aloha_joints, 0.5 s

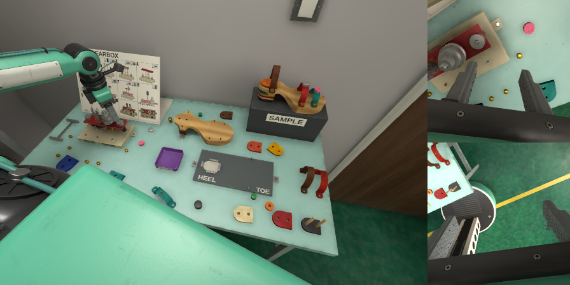R joints 147 61 -120 97 -62 108 -146, 495 -413 522, 0 0 -100, 0 -100 0, 110. L joints 50 96 -63 105 90 -76 -14, 418 608 160, 0 1 -100, -41 -91 -1, 55. Torso joints 675. Base. Head 27 52. Camera 120 35 659, 55 28 -79, 46 -89 0
[0.876, 1.675, -1.108, 1.836, 1.568, -1.328, -0.248, 0.50, 2.569, 1.062, -2.093, 1.692, -1.076, 1.890, -2.557, 1.00, 0.675, 0.000, 0.000, 0.000, 0.473, 0.907]

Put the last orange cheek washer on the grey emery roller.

[0.849, 1.568, -1.076, 2.081, 1.453, -1.366, 0.318, 0.50, 2.569, 1.063, -2.093, 1.693, -1.076, 1.890, -2.556, 1.00, 0.675, 0.000, 0.000, 0.000, 0.472, 0.907]
